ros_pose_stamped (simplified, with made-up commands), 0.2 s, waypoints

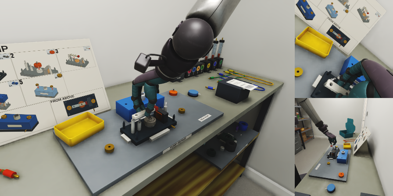R 466 261 112, 0 0 -100, 96 26 0, 11, tips 15 33 124, 24 59 126, 6 60 125, -10 41 57, -22 41 52. Camera 72 455 369, 80 -41 -45, -43 -90 5
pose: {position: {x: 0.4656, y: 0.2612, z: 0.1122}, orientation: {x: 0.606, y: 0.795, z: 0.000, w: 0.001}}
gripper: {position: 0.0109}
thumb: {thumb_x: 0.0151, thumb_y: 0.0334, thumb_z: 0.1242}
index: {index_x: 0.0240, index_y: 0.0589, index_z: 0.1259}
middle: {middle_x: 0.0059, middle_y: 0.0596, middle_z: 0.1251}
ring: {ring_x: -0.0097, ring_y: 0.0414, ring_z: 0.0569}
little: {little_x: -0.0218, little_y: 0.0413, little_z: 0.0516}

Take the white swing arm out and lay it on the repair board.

pose: {position: {x: 0.4197, y: 0.2975, z: 0.0837}, orientation: {x: 0.606, y: 0.795, z: -0.001, w: 0.001}}
gripper: {position: 0.0000}
thumb: {thumb_x: 0.0163, thumb_y: 0.0443, thumb_z: 0.1206}
index: {index_x: 0.0229, index_y: 0.0537, index_z: 0.1239}
middle: {middle_x: 0.0061, middle_y: 0.0561, middle_z: 0.1236}
ring: {ring_x: -0.0097, ring_y: 0.0423, ring_z: 0.0561}
little: {little_x: -0.0216, little_y: 0.0418, little_z: 0.0512}
